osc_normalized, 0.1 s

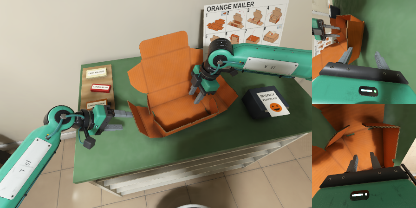R 612 -165 80, 2 21 -98, -100 8 0, 39. L 610 131 80, -1 -80 -60, 1 60 -80, 71. Base. Camera 300 123 612, 52 -20 -83, -37 -93 -1

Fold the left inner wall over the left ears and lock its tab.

[-0.007, 0.003, 0.037, 0.011, -0.002, 0.000, -0.05, 0.000, 0.000, 0.000, 0.000, 0.000, 0.000, -0.29, 0.000, 0.000, 0.000]
